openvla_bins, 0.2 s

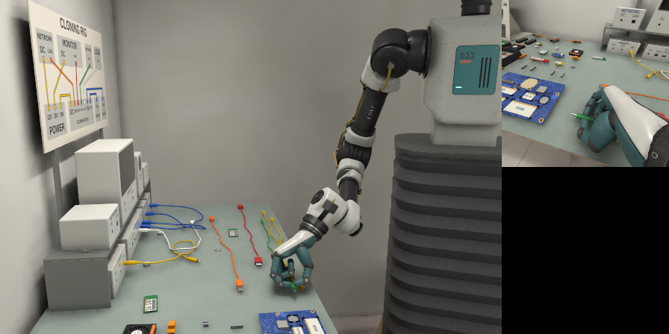R 91 276 899, 3 94 -33, -100 2 -5, 0, tips 18 35 106, 20 54 108, 6 44 64, -10 41 57, -22 41 52. Base. Camera 470, 0 -98 -21

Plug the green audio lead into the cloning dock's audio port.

116 107 138 129 144 134 0 128 126 129 128 129 129 128 128 128 128 130 127 128 128 128 128 128 128
